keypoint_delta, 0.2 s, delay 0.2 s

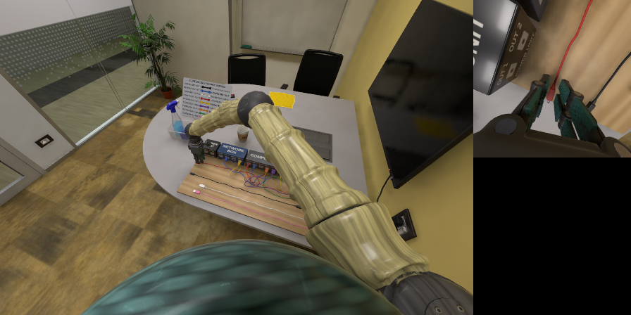R -231 836 722, 0 100 1, -14 1 -99, 20. Camera 890, 0 75 66, 100 0 0

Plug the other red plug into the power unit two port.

R494508497500500505500500496
